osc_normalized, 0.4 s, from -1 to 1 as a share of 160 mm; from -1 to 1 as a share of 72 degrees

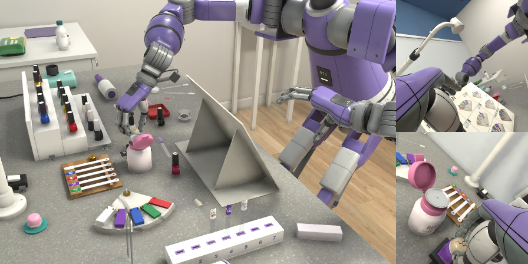R 618 -209 73, 0 0 -100, 100 6 0, 20, tips 15 29 124, 24 64 125, 6 64 125, -10 41 58. L 385 192 209, 5 -68 -73, -22 70 -68, 96, tips 15 12 123, 21 -106 124, 4 -106 125, -13 -107 122. Base. Camera 1064 688 613, -53 -70 -48, -80 60 1

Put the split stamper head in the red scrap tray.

[-0.176, -0.201, 0.219, 0.000, -0.001, 0.048, 0.90, 0.001, 0.009, 0.000, 0.002, -0.006, 0.001, 0.000, -0.006, 0.001, 0.000, 0.001, -0.006, 0.000, 0.000, 0.000, 0.000, 0.000, 0.000, -1.00, 0.000, 0.000, 0.000, 0.000, 0.000, 0.000, 0.000, 0.000, 0.000, 0.000, 0.000, 0.000, 0.000, 0.000, 0.000]
